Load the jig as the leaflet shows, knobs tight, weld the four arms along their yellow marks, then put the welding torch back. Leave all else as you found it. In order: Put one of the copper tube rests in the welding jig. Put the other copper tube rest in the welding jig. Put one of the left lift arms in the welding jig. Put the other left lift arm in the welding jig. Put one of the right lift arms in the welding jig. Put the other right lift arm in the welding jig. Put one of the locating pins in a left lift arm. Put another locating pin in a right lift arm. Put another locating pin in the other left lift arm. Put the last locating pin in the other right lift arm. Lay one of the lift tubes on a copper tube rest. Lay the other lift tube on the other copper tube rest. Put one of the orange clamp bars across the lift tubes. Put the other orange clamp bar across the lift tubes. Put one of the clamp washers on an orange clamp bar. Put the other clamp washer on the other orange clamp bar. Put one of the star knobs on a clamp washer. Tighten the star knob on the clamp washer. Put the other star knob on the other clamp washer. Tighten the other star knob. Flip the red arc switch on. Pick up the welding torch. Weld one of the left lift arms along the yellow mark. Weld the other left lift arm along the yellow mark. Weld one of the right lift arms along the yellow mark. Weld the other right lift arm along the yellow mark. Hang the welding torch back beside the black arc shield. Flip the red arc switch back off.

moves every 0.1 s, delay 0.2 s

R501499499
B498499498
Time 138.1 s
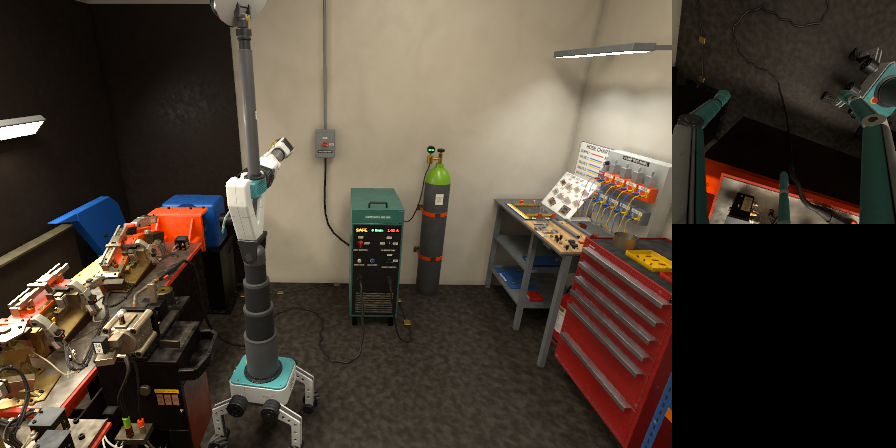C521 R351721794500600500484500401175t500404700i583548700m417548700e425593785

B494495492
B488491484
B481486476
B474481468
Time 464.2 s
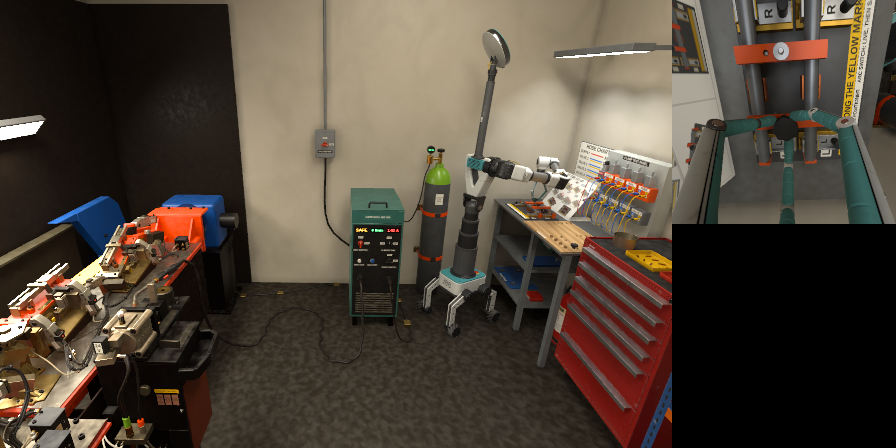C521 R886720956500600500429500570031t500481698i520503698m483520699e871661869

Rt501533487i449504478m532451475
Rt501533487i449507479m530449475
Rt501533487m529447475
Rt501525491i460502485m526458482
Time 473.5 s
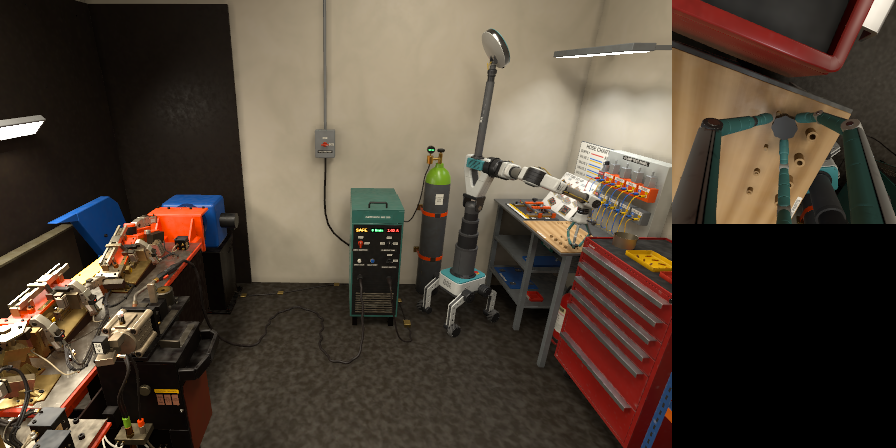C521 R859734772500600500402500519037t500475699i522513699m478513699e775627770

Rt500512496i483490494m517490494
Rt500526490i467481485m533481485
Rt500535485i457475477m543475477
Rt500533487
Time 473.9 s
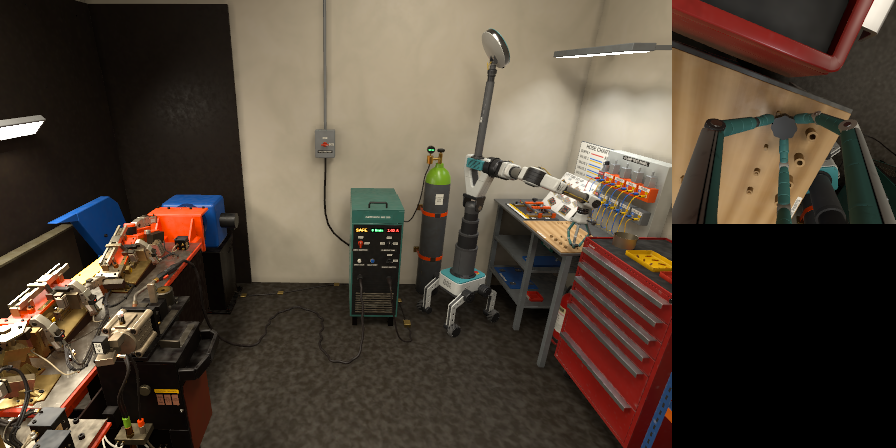C521 R859734772500600500402500519033t500478698i520512699m480512699e775627770

Rm543473478
Rt500531488i458475478
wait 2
R500479505500499500500
R501460511500495500500
R503447522500481500500e494493501
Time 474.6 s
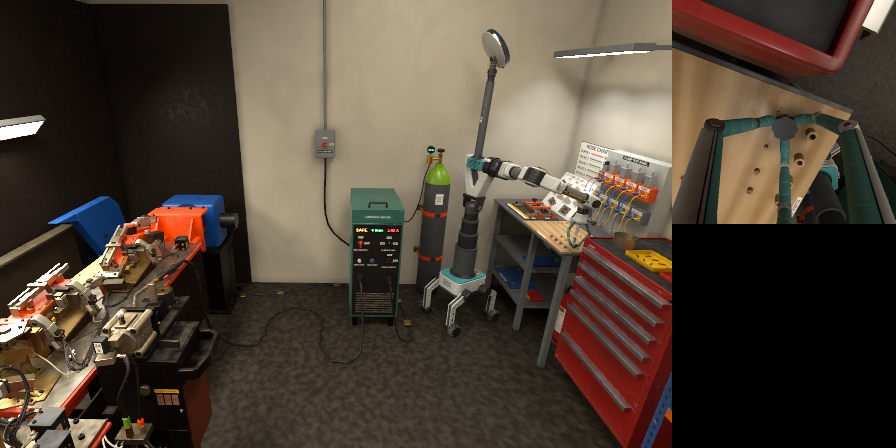C521 R859734772500600500402500519032t500479698i519512699m481513699e775627770

R505447534500466500500
R507457545500453500500
R508469554500448500500
R509482561500446500500e522507499
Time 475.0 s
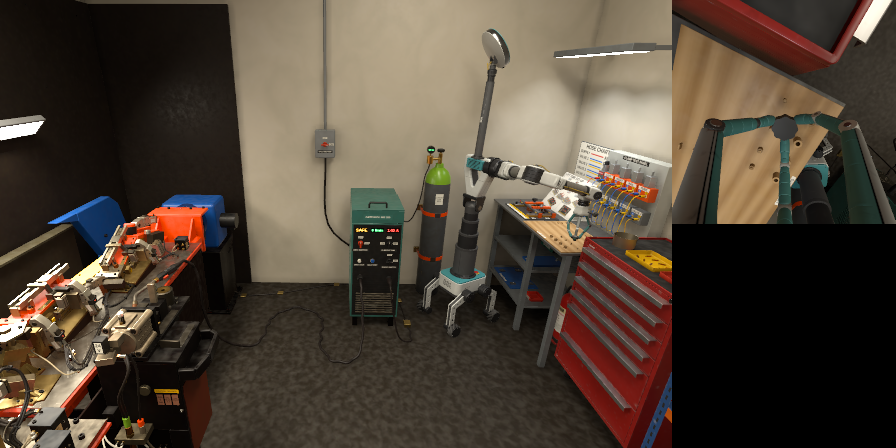C521 R860719779501600500400501497032t500479698i519512699m481513699e773624770

R510491565500445500500e529510499
R511496567500445500500i457476478m542472477e536513500
R511498568500445500500e539512501
R510499568500445501500e544513503
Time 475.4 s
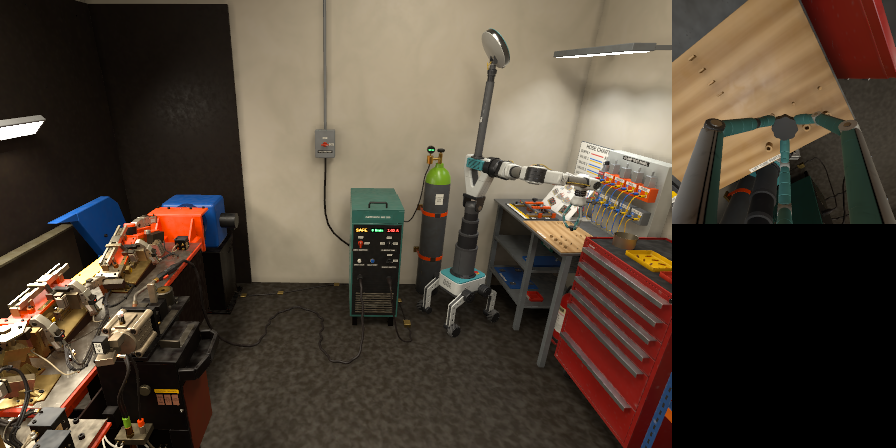C521 R863713798501600500419501441032t500479698i519512699m481513699e780626770

R510499568500445500500e546513505
R510499569500445500500e549515507
R510499569501446500500e553517511
R510499569501446500500e555519514
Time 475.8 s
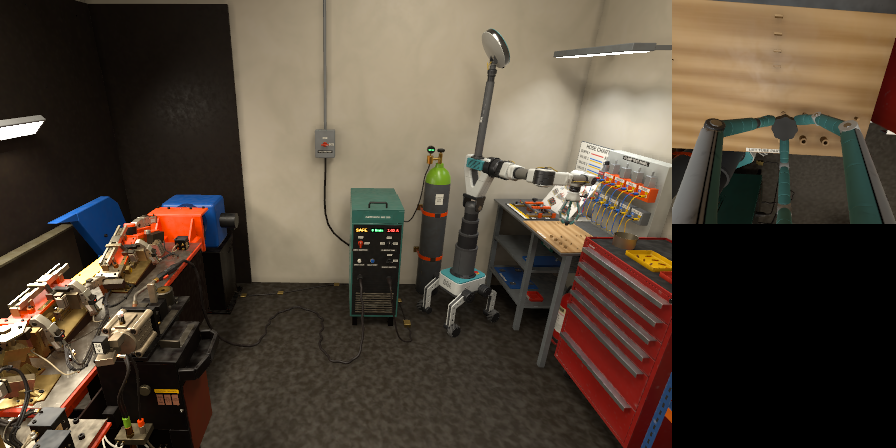C521 R867713819500600500468500405032t500479698i519512699m480512699e795630771

R510498568501446500500
R510498568500445500500
R510498568500445500500
R510499569500445500500
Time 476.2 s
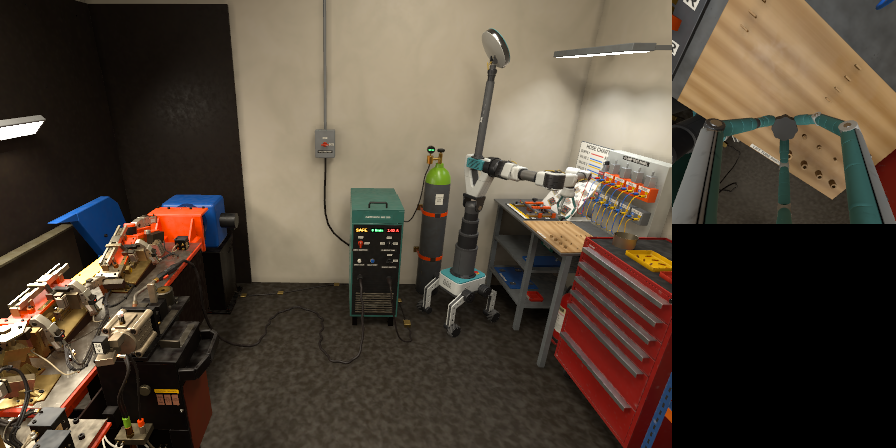C521 R871713841500600501527501404032t500479698i519512699m480512699e813637776

R510499569500445500500
R509499568500446499500
R509498568500446499500
R509498568501445499500
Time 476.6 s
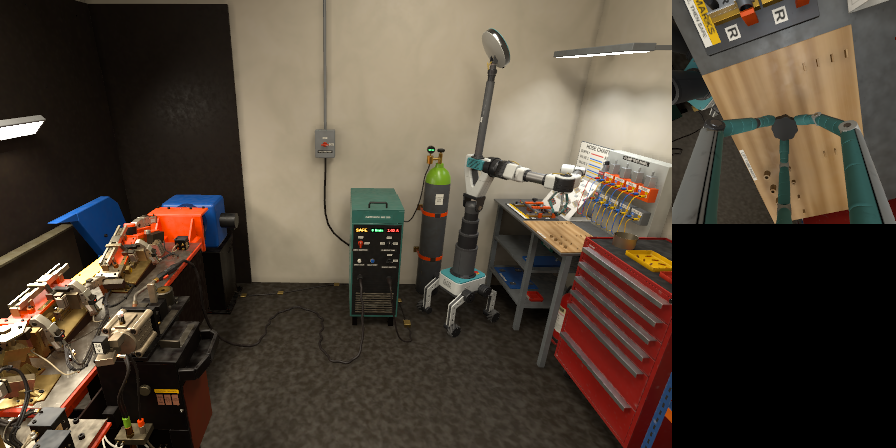C521 R875713862499600500578501437032t500479698i519512699m480512699e833644788

R509498568501445500500e548514550
R509499568500445500500
R509498568500445499500
R509498568500445499500t500530489i459475478m543474477
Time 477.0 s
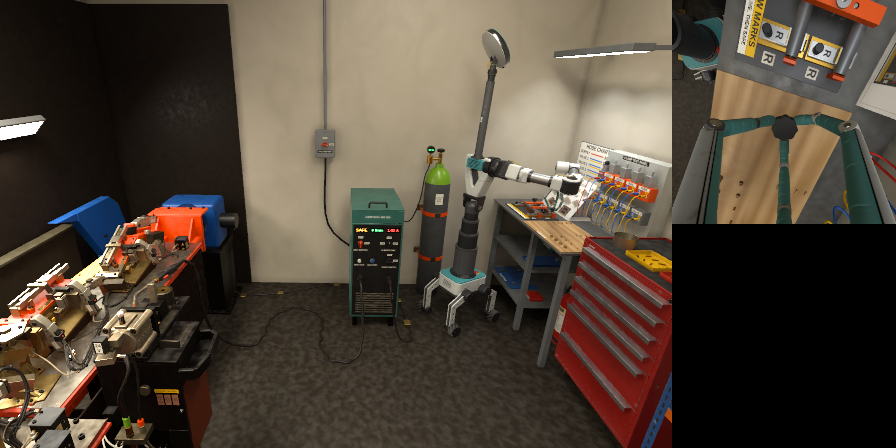C521 R878713884499600500600501492032t500479698i519513699m480512699e850649804

R509498568500446499500
R509499568500450499500
R510499568500457499500
R509504565500470500500
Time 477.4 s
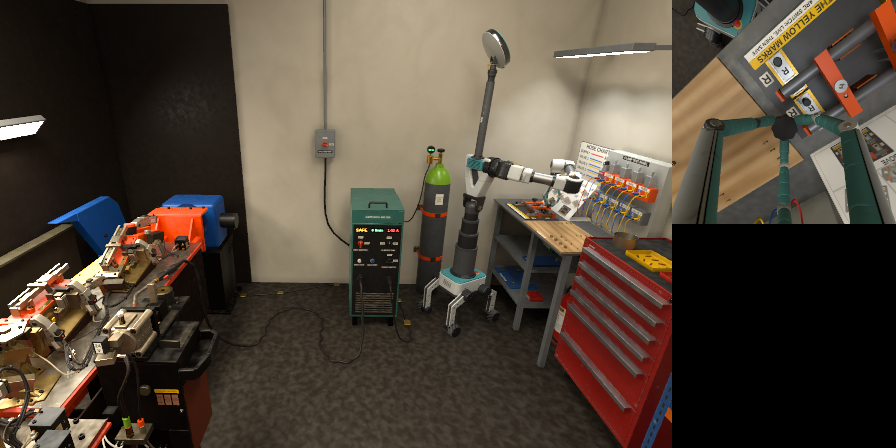C521 R882713906500600500587501550032t500479698i519512698m480512699e862652823

R508508560
R505508542
R502504524501498499500
hold
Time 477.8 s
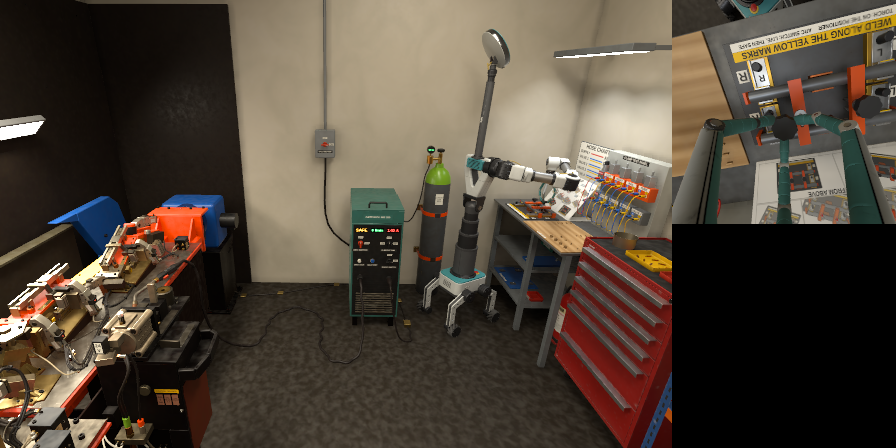C521 R885715926499600499566501575032t500479698i519512698m480512699e869654842

Rm544473477
hold
hold
hold
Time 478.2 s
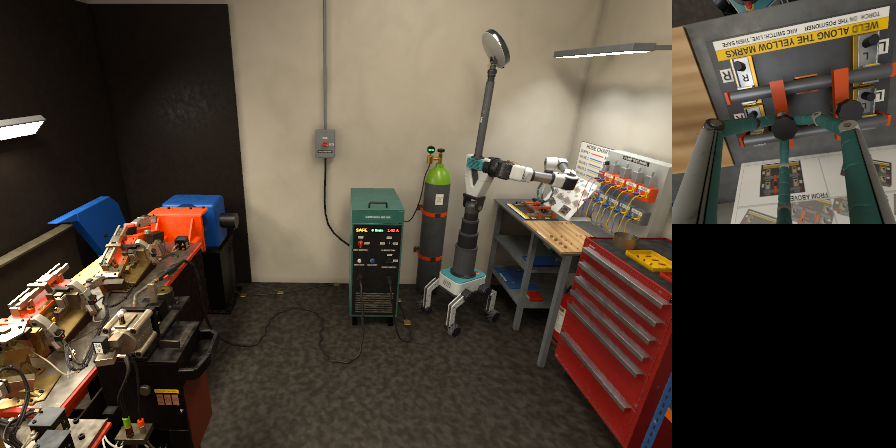C521 R886716930500600500565500576032t500479698i519512698m480512699e869654843

hold
R497499499
hold
hold
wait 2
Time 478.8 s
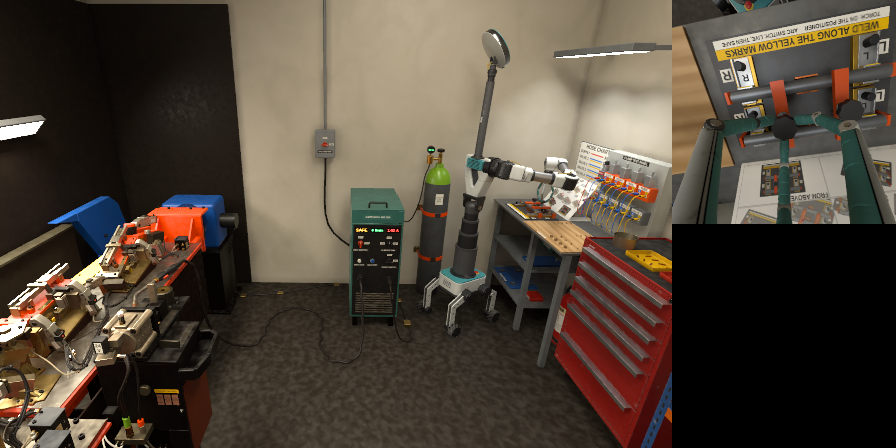C521 R885716929500600500565500576032t500479698i519512698m480512699e869654843

R497500500
R497502500
R497506500
R498509500
R498508500
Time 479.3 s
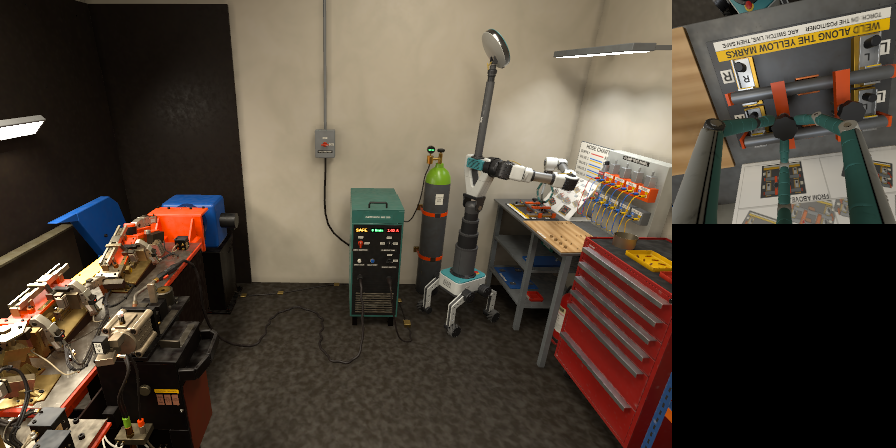C521 R885717929500600500565500576032t500479698i519512698m480512699e869655842

hold
hold
hold
R498499500
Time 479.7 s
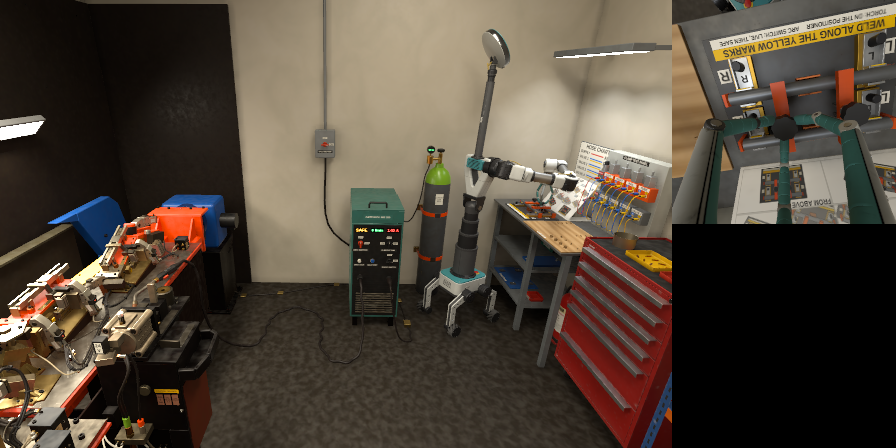C521 R885719929500600500565500576032t500479698i519512698m480512699e869656842

hold
R498499500500512500500t500528490i460476480m542474478
R498499500500533501500t500527491i461477481m541475479
R498499500500554501500t500526491i462478481m539475479
R498499500500566501500i462478482m539475480
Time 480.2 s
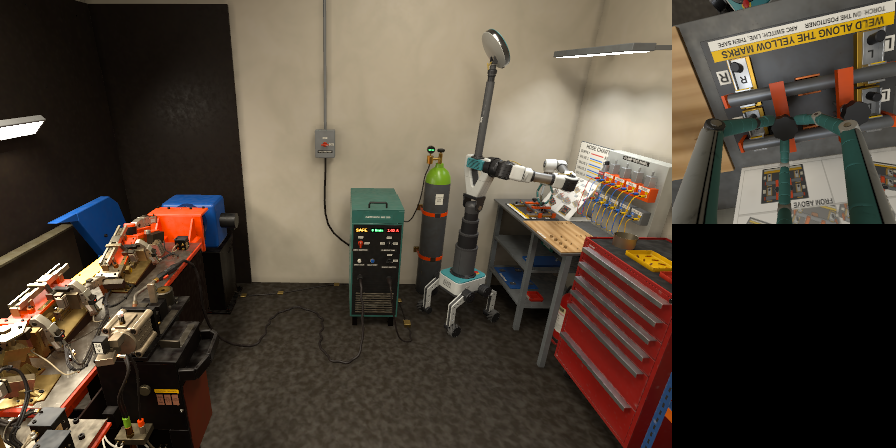C521 R885719929500600500569500572032t500479698i519512699m481513699e869656842

R498499500499571500500t500525491i462479482m538475480
R498499500500573500500t500525492m537475481
R498499500500573500500
R498499500500574500500
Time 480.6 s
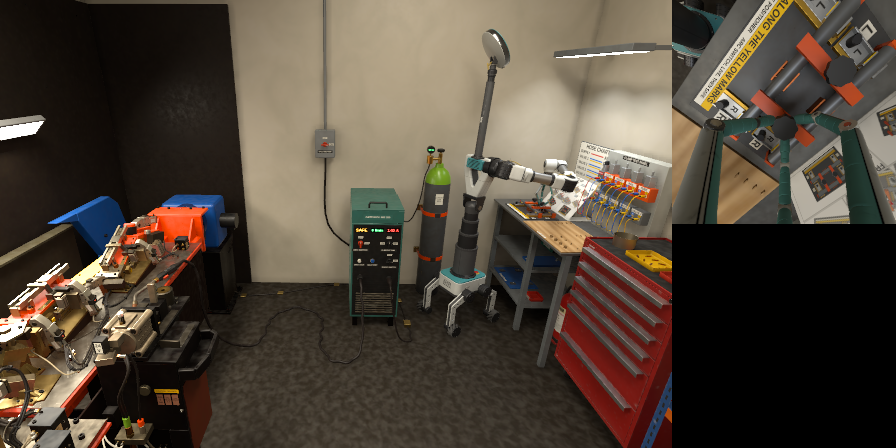C521 R885719929500600500599500511032t500479698i520512699m481513699e869657842

R498499499500573500500
R498499499500573500500i462481482
R498499499500573500500
R498499499500574500500e499503499
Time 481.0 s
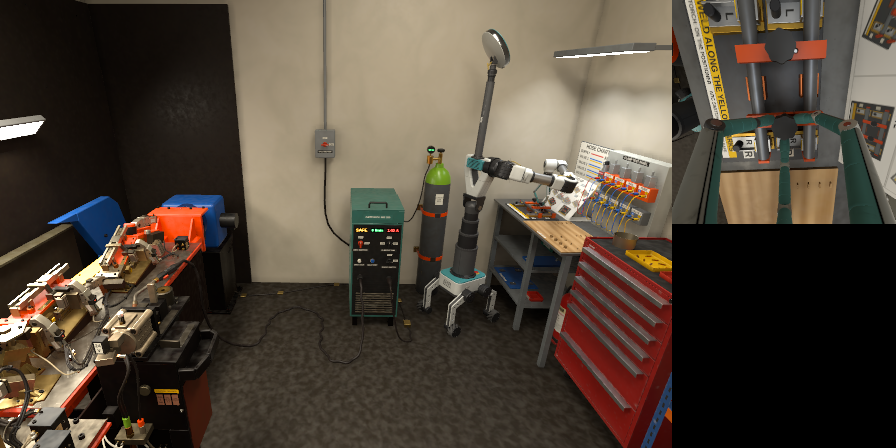C521 R885719929500600500571500429032t500478698i520511699m482512698e868659843

R498499499500574501500i462482483m535476482
R497499499500574500500
R497499499500573500500
R497499500500573500500
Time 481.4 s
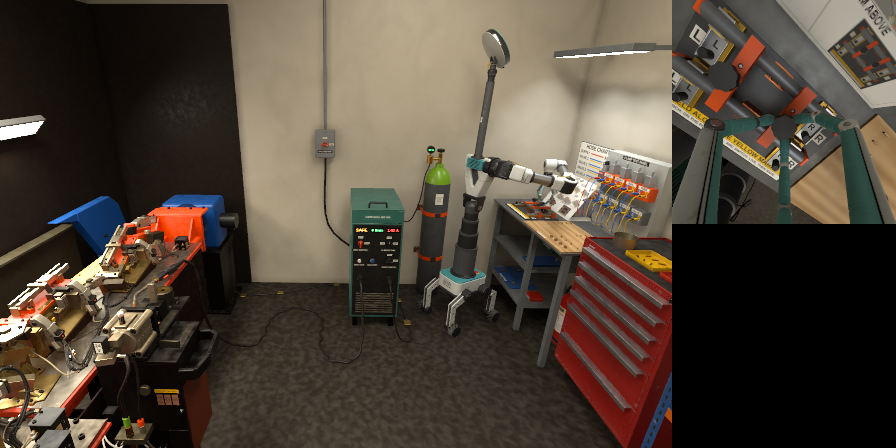C521 R885719929500600501498501400032t500477699i520511699m481511698e868660843

R497499500500573500500
R497499500500573501500
R497498500500573501500
R498498500500574501500
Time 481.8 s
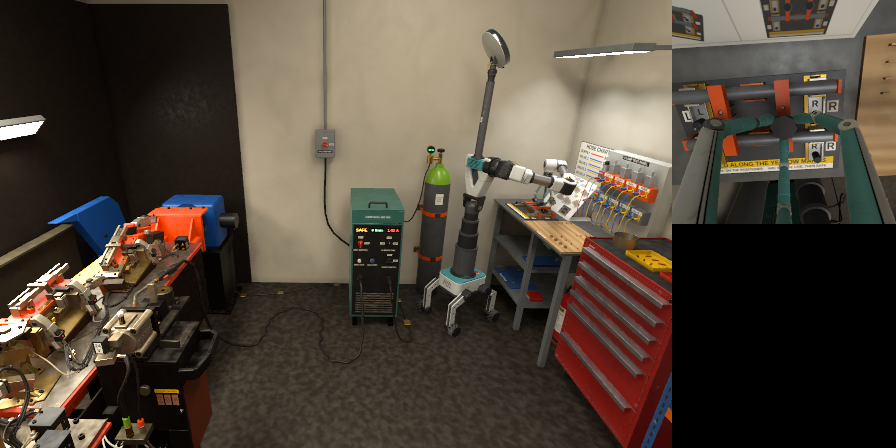C521 R885719929500600501427501431032t500477699i520510698m481511698e868663843

R497498500499574500500
R497498500499574500500e500498498
R497498500500573500500
R498498500500573500500
